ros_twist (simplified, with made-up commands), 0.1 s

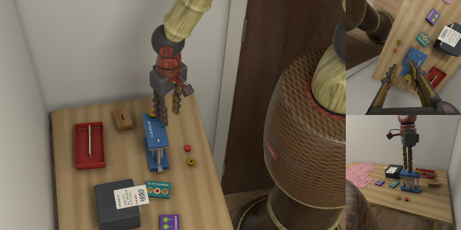R 450 -176 192, 0 0 -100, 93 36 0, 37. Camera 749 713 1359, -21 -59 -78, -95 32 0

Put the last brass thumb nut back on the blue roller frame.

twist: {linear: {x: -0.042, y: 0.052, z: -0.031}, angular: {x: -0.01, y: -0.01, z: 1.79}}
gripper: {position: 0.037}
